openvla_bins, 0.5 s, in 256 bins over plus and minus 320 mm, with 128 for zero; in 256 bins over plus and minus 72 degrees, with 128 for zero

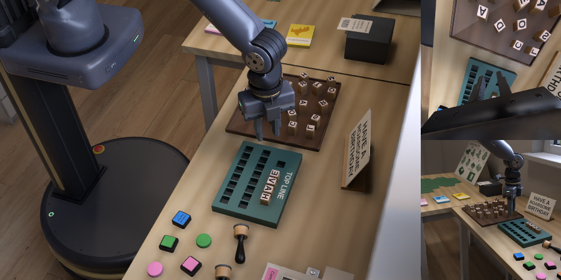R 128 -17 1103, 11 69 71, 96 -26 10, 28. Base. Camera 869, -10 -69 -72

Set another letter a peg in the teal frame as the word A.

124 99 160 119 72 70 64 128 128 128
